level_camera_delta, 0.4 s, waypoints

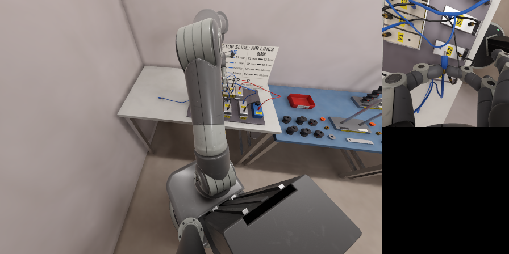R 153 512 673, 12 99 -12, 12 -14 -98, 4, tips 0 -17 159, 30 94 176, 0 11 161, -30 94 176. Base. Head -27 57. Camera 1545, 0 84 54, 100 0 0

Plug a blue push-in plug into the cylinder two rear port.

R500535500495500535496t500518487m500473481r500499501 B500500500 E502500
